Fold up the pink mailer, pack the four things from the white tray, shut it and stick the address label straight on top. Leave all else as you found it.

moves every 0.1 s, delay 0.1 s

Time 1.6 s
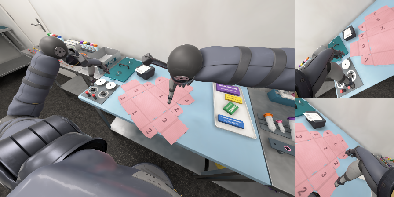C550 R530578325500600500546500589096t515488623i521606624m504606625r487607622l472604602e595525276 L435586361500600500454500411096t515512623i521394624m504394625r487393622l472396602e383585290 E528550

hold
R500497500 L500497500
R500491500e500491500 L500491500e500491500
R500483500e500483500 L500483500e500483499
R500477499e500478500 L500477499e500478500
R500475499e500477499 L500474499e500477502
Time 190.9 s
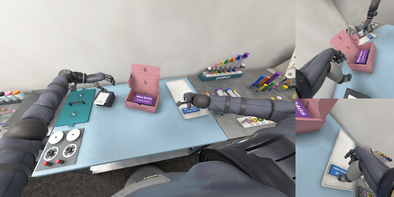C550 R571637355518598509490493599039t515509624i515583625m506544573r490541565l478539559e628565287 L437612372544589514419546463053t515487624i521419625m504419625r488419621l472417609e402580281 E481550

R537515508495490501500t500499500i500501500m500500501r500500501l500500501
R520524504497494501500t500499500i500501500
R507522501l500500501
R502513501
R499505500
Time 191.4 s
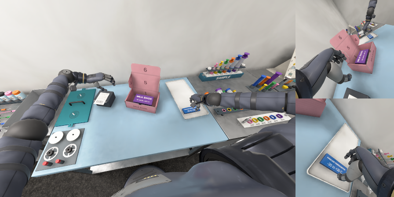C550 R585645358516599504477500597039t515510624i515584625m506544574r490541566l479539560e629550286 L437612372543589514419545463053t515487624i521419625m504419625r488419621l472417609e402580281 E481550

hold
R499500500
hold
R500502500
R499510500500500499500
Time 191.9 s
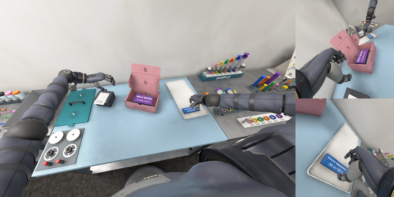C550 R585646358516599504478500597039t515510624i515584625m506544574r490541566l479539560e629552286 L437612372543589514419546463053t515487624i521419625m504419625r488419621l472417609e402580281 E481550

R498520500500499499500
R498521500
R500517500
R500512500
R500509499
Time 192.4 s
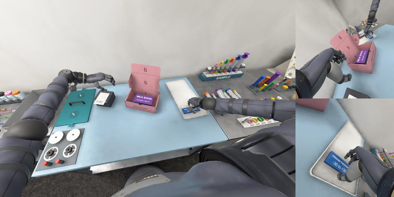C550 R584655358517598504477500597039t515510624i515584625m506544574r490541566l479539560e629561285 L437612372543589514419545463053t515487624i521419625m504419625r488419621l472417609e402580281 E481550

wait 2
R500500500
hold
Rt500504500i500496500
Rt500505500i500495500
Rt500505500
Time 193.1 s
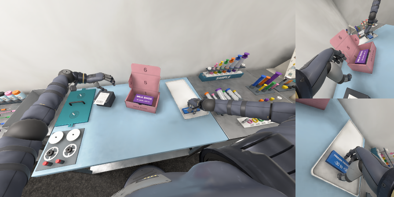C550 R584657358517598504477500597038t515510624i515583625m506544574r490541566l479539560e629563285 L437612372544589514419546463053t515487624i521419625m504419625r488419621l472417609e402580281 E481550

R500500500t500504500i500495500
Rt500503500i500495500
Rt500503500i500495500
Rt500504500i500495500
Rt500504500i500494500
Rt500501500i500498500
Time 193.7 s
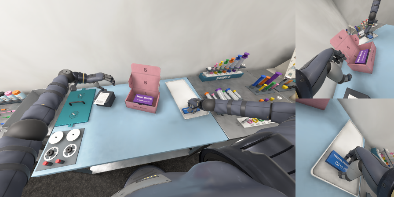C550 R584657358517598504477500597027t515517625i515575626m506544574r490541566l479539560e629563285 L437612372544589514419546463053t515487624i521419625m504419625r488419621l472417609e402580281 E481550

Rt500506499i501493499m500500499r500500499l500500499
Rt501512498i502488498m500500497r500500497l501500497
Rt501515497i502486497
Rm500500497r500500497
Rt501515497i502484496m500500497r500500497l501500497
Rm500500497
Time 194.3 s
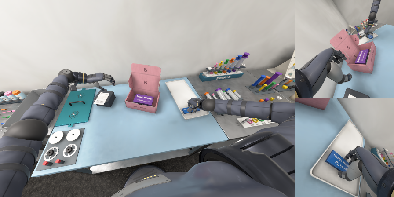C550 R584657358517598504477500597025t515519624i515573625m506544571r490540563l479539557e629563285 L437612372544589514419546463053t515487624i521419625m504419625r488419621l472417609e402580281 E481550

Rm500500497r500500497
R500499500i501485497m500500497r500500497l500500498
R500490500
R499479500m500500497r500501497l500501498
R495466500501501500500
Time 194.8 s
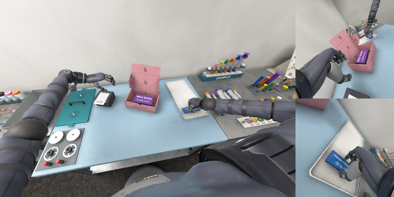C550 R584654358517598504477500597025t515519624i515573625m506544566r491540559l479539553e629562285 L437612372543589514419545463053t515487624i521419625m504419625r488419621l472417609e402580281 E481550

R487460499502503500500
R468467497504509500500m500501498r499501499l500501499
R450479494507515500500
R441486494510518500500
R439488495510518499500r500501499l500501499e464593514
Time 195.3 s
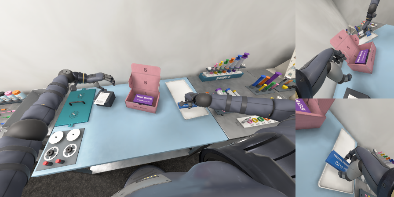C550 R569639357518598510492492599025t515519624i515573625m506545563r490542557l479541551e628563286 L437612372544589514419546463053t515487624i521419625m504419625r488419621l472417609e402580281 E481550

R438489495510518499500e447588521
R437489496509517500500
R437491500506514500500
R439494506503510500500
R441497514499506500500
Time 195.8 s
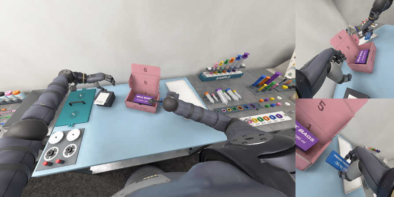C550 R536633356522596518521477595025t515519624i515573625m506545563r490542556l478542551e600605297 L437612372543589514419545463053t515487624i521419625m504419625r488419621l472417609e402580281 E481550

R442500520496502501500e436512528
R442501523495500501500e440503526
R444501523494499502500e443498521
R452503524493500502500e450494517
R461506526492500503500
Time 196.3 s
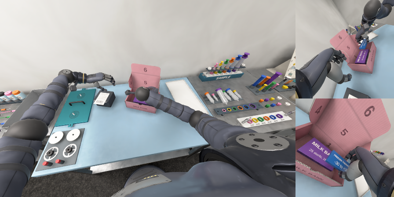C550 R505633366521597509525485596025t515519624i515573625m506545563r490542556l478542551e565612310 L437612372543589514419545463053t515487624i521419625m504419625r488419621l472417609e402580281 E481550

R469508527491499504500
R477508526490499504500
R488506517
R496503506498500501500
hold
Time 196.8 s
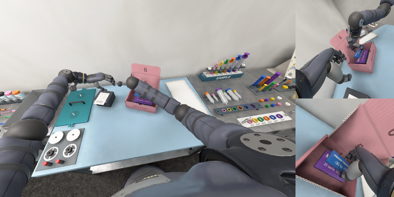C550 R492636377518598495525500597025t515519624i515573625m506545563r490542556l478542551e547606316 L437612371543589514419545463053t515487624i521419625m504419625r488419621l472417609e403580281 E481550

hold
hold
R501500500
R501505501
R501515502
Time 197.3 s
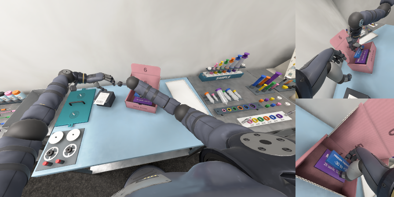C550 R492637377517598496525500597025t515519624i515573625m506545563r490542556l478542551e547606316 L437612372544589514419546463053t515487624i521419625m504419625r488419621l472417609e402580281 E481550

R501521502
R500519501
R500515501
R500511500
R500507500
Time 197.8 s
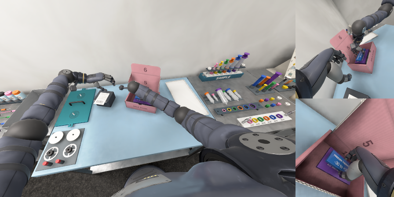C550 R492646378517598495525500597025t515519624i515573625m506545563r490542556l478542551e546608314 L437612372544589514419546463053t515487624i521419625m504419625r488419621l472417609e402580281 E481550

hold
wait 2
L499500499
R498499499 L498500499500499500500 B500500497
R497499499 L497500498 B500500494
R496500499500499500500 L497499498 B500500491
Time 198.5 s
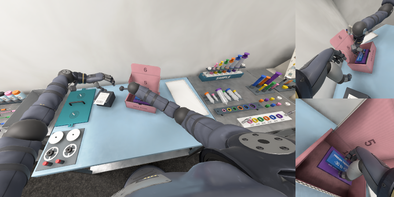C550 R492647378517598495525500597025t515519624i515573625m506545563r490542556l478542551e546609314 L437612371543589514419546463053t515487624i521419625m504419625r488419621l472417609e402581281 E481550

R495500500 L495499498500499500500 B500500489
R492500499500498500500 L493499496500498500500 B500500486
R489500499500498500500 L489500495500498500500 B500500484
R486500498500497500500 L486500493500498500500 B500500482
R483499498500497500500 L485500492500497500500 B500500480
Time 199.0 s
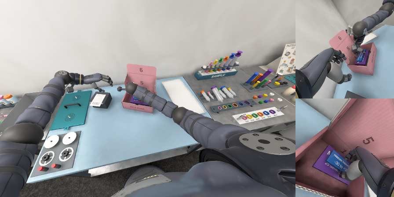C550 R488647378517598496523500597025t515519624i515573625m506545563r490542556l478542551e543609314 L433612370543589515420546461053t515487624i521419625m504419625r488419621l472417609e399582278 E481550

R482499497500497500500 L483500491500496500500 B500500479
R480500497500496501500e488495502 L482500490500496500500 B500500478
R478500496500496501500 L480500488500496500500 B500500477
R477499495500496500500 L479500487500496500500 B500500477
R476499495501496500500t499515498r500501500 L478500486500496500500 B500500477
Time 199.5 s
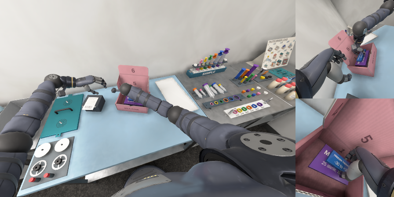C550 R478647376517598497516500599025t515519624i515573625m506545563r490542556l478542551e537607314 L424612365542589518423546455053t515487624i521419625m504419625r488419621l472417609e392584270 E481550

R475500495501495500500 L478500486500496500500 B500500477
R476500494500495500500 L478499486500496500500 B500500478
R477500494500496500500 L479500486500496500500e485499481 B500500479
R477499494500496500500t502515497 L480500486500496500500 B500500480
R478499493500496500500 L481500486500496500500 B500500482
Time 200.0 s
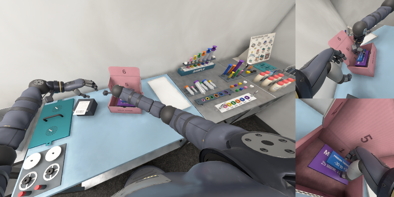C550 R465647374518598499508500600025t513519625i515573625m506545563r490543556l478542551e527604313 L412612357540589522427545450053t515487624i521419625m504419625r488419621l472417609e384585260 E481550

R480500493500496500500 L483500486500496500500 B500500484
R482500494500496501500 L484500487500496500500 B500500487
R483499495500497501500 L486499489500497500500 B500500489
R486499495500498500500 L488500490500498500500 B500500492
R488500496500498500500 L490500492500498500500 B500500494
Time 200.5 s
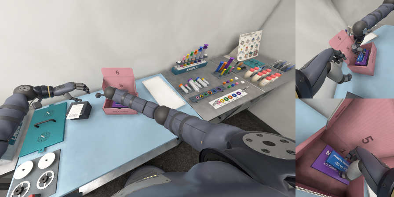C550 R454647371517598500501500600025t514519624i515573625m506545563r490543556l478542551e520602311 L402612351538589525430545444053t515487624i521419625m504419625r488419621l472417609e379585251 E481550

R491500497500498500500 L492500493500498500500
R493500497500498500500 L494500495
R495500497 L495500496500499500500
R497500498 L497500496
L499500498
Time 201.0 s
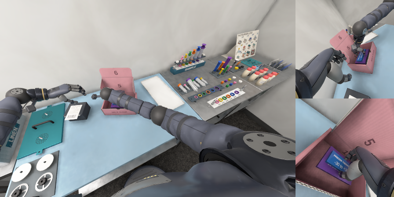C550 R450647369518598500498500600025t514519624i515573625m506545563r490543556l478542551e516601310 L398612347538589526432545443053t515487624i521419625m504419625r488419621l472417609e377585247 E481550

hold
hold
Rt502514497i502486497 Lt500498500i500502500m500502500r500501500l500502500
Rt501506499i501494499 Lt500496500m500501500r500502500
Rt500499500i500501500 Lt500499500i500501500r500501500l500501500
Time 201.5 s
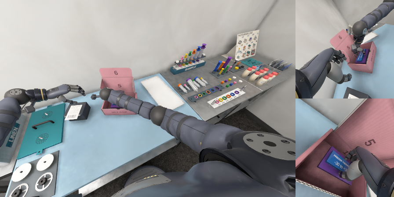C550 R449647369518598500498500600025t515519624i515573625m506545563r490543556l478542551e516601310 L398612347538589526432545442051t515486624i521420625m504420625r488420621l472418609e377585246 E481550

Rt500498500i500502500e502497503 Lt500495500i499502500m500501500r500501500
Rt500497500i500503500 Lt500500501i500501500
Rt500497500i500503500 L500500500i500501500
Rt500494500i500507500m500499504r500499502l500499501 Lt500502500
Rt500496500i500507500m500498507r500500504l500498505
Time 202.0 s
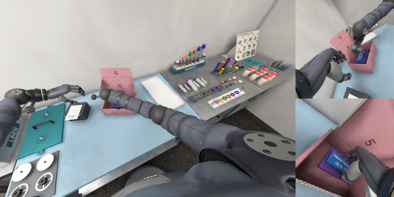C550 R449647369518598500498500600031t514515624i515577625m506545563r490543556l478542551e516600311 L398612347538589526432545442048t515484625i521422625m504421625r488421621l472419609e377586247 E481550

Ri500504500m500498507r500499504l500499504
Rm500500506r500497505l500500504
Rt501500500m500501505r500497504l501499504
Rr500499504l501499504
R500499500r500501503l501499503e501498503
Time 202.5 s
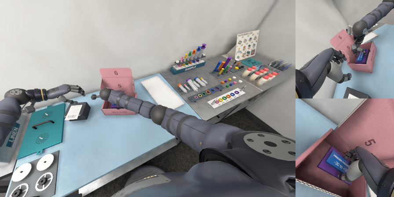C550 R449647369518598500498500600036t515511624i515582625m506543573r490540563l479540557e516600311 L398612347538589526432545442048t515485624i521422625m504421625r488421621l472419609e377586247 E481550

R500496500r500500502e502496506
R500492499l500500501e503495507
R500481498r500500501e505490510
R500468497e506483516
R501458494e509476521 L507512501500502501500
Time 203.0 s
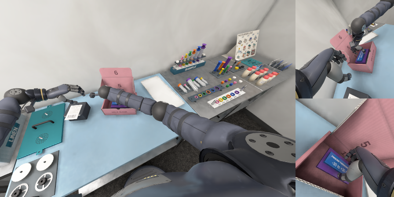C550 R449641368517598501498500600037t515511624i515582625m506544574r490540566l479539560e517597314 L398612347538589526432545442048t515485624i521422625m504421625r488421621l472419609e377585247 E481550

R502453491e510470523 L517528502501506502500
R504451491e508471520 L523538504501509503500
R506451493e506476514 L523539505501509504500
R506459495502494503500 L520535504500506503500
R507469498506485506500 L515528503500503501500
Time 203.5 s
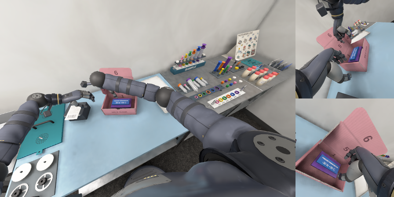C550 R451616364517599501497499600036t515511624i515582625m506544574r490540566l479539560e522584324 L407628348536590522424543452048t515485624i521422625m504421625r488421621l472419609e382591251 E481550

R509477500509480508500 L511522502
R510479502510479510500 L510519503500501501500
R510480504510478510500 L508517503
R510480505510478509500e543507503 L505515502500500500500
R510480505509478509500 L502513501
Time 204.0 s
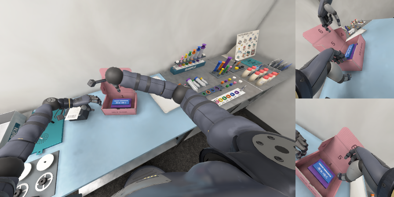C550 R455604366497598521462479590036t515511624i515582625m506544574r490540566l479539560e541585329 L412640350536591521422542453048t515485624i521422625m504421625r488421621l472419609e387596255 E481550

R510480505509479510500 L501510500
R509479509508482509500 L500510500
R507480515506487507500 L500513500
R503486515504492504500 L501514500
Li499504501
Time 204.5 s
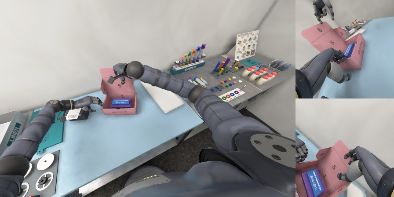C549 R458592372474592531441460570036t515511624i515582625m506544574r490540566l479539560e560586331 L412643351538590523423544454050t515485624i522418625m504421625r488421621l472419609e389597257 E481550

R499500504 Li499505501
R500501502 Li499507501
R501501503
Rt508505501i500506500m500500503 L503512502i499509500
R500502503t534521497i502519498m499503521r500498509l500499503
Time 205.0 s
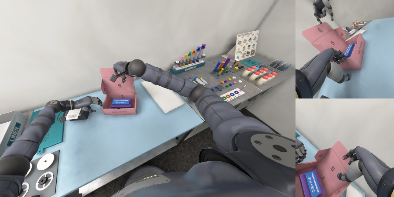C549 R458591372473591531440459569036t515511624i515582625m506544574r490540566l479539560e562585331 L412643351539589523423545454050t515485624i521418626m504421625r488421621l472419609e389598257 E481550

Rt552545484i506546485m497538549r497513538l498503522 Li499509500
Rt546564466i509548479m497591537r493558553l490529543 L501513501
Rt512571454i509535479m499600508r492601523l483574529 Li500509500
Rt489552464i506516487l483579503
R499501503t483527481m501526484r499546481 Li500510499
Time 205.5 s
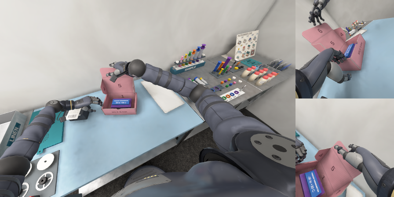C549 R458591372473591531440459569035t572586586i524636605m503636617r483615618l467587605e562585331 L413642351539589523423545454049t515485624i521420626m504421625r488421621l472419609e389598257 E481550

Rt490508495i502506494m501509491r501511491
Rt494503499m500506494r500507493l499505494 Li499510499
R498509505499500500500t497502499
R497518508499499500500m500502498 Li499510499
R497524508
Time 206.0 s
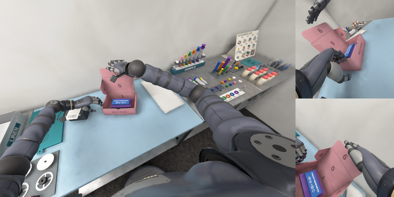C549 R458593373473591531440459569030t556604574i527643597m504653602r482644598l460622585e561585331 L413642351539589523424545454049t515485624i521421625m504421625r488421621l472419609e389598257 E481550

R499523505r500501499
R500517495 Li500511500
R500511485e504505497
R499508478
R500510474 L500514500i499511499
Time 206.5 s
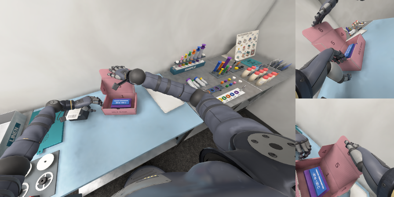C549 R458601369473591531440459568030t556604574i527644597m504654601r482645597l460622585e563590328 L413642351539589523424545454049t515485624i521421626m504421625r488421621l472419609e389598257 E481550

R500511476
R500512480m501497504
R499513482r500499502l500501500
R500515481m500496505 Li500512499
R500519481m500495506
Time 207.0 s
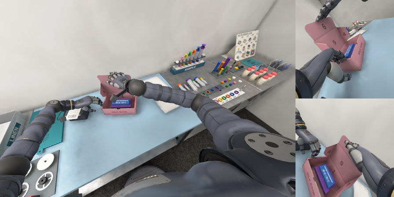C549 R458604356472590532440457568031t556604574i527644597m504657598r482647595l460624584e564595325 L413642351539589523424545454048t515485624i521421626m504421625r488421621l472419609e389598258 E481550

R499525483m500495506r500498502
R499531490m500494507r500497503l500499501e502510493
R500535498i499497503m500493508
R500536507i499500499r499496505
R499531514i498498501m499494507r498496504l500498502
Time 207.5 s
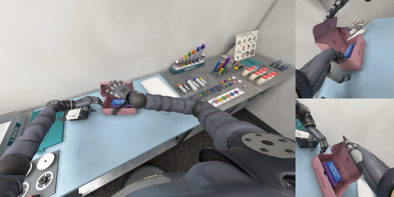C549 R458614349471590534440456566028t556604574i528641599m505653602r483646597l460624584e565601322 L412642352539589524424545454048t515485624i520421626m504421625r488421621l472419609e389598258 E481550

R499523517i498502498r499497502l500499501
R500522519i499503497r499499500
R500521522i500502498m499497503r499499499 Li500513498
R499522525m499497503r499500499
R499521526m499498502r498500498
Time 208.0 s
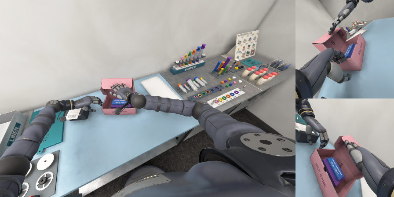C549 R458624356472591532439457567027t556604574i526644597m505649607r483643600l460623585e566603319 L413642351539589523424545454048t515485624i521421625m504421625r488421621l472419609e389598257 E481550

R499520527m499502498r498501497
R500517523m500505495r498502496
R500513517m500505495r498502495
R500497499m501503497r498503494e500495504
R500477478m500501498r498501496
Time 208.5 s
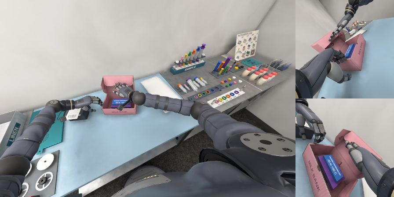C549 R458631365473591531439458568029t556604574i526644597m504653603r482648594l460623585e566603319 L413642351539589523424545454048t515485624i521422625m504421625r488421621l472419609e389598257 E481550

R500464474r498501496 Li499513499
R499462483r500500501
R498460499r501499503
R496457511m500500499r501497505e491476517
R493463518496506499500r501497505
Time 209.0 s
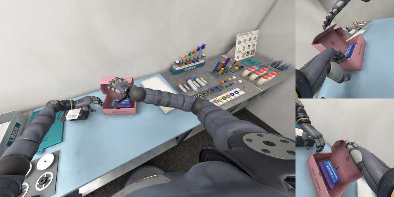C549 R458611356473591531440459568028t556604574i526644597m504651605r481648593l460623585e565598323 L413642351539589523424545454048t515485624i521421625m504421625r488421621l472419609e389598257 E481550

R489474520492515500500m500500499
R485483521490521500500m500504495
R483487523490523499500
R483488523490523499500
R484488523490523500500
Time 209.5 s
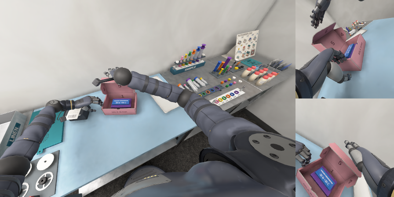C549 R452598366482596523465471589027t556604574i526644597m504649607r482645597l460623585e548590328 L413642351539589523424545454048t515485624i521422625m504421625r488421621l472419609e389598257 E481550

R484487523490523500500m500504495
R484488523490523499500e456473500
R488492517493516499500
hold
R499501504500501500500
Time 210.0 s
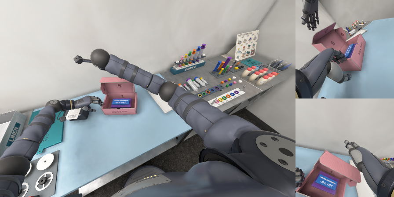C549 R446592375489599513499487599028t556604574i526644597m504650606r482645597l460623585e525579329 L413642351539589523424546454048t515485624i521421625m504421625r488421621l472419609e390598257 E481550

Li499514499
hold
R498503502500500500500t505496502i500497503
Rt521476515i498488512m500498502r501496504
Rt519446533i496476520m500483512r502488512l502497504
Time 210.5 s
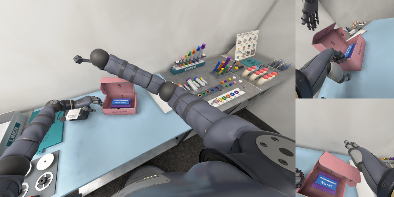C549 R446592375489598513499486599029t558602575i526642599m504650606r482645597l460623585e525579329 L413642351539589523424546454048t515485624i521421626m504421625r488421621l472419609e389598257 E481550

Rt493419546i495468523m500465518r504479516l506492509
Rt448409536i497476515m500463514r504473517l510485514 Li500514498
Rt443434518i498484508m500477506r503481511l509485513
Rt462463502m500488501r502485507l506489508
Rt487485497r501490504l502496503
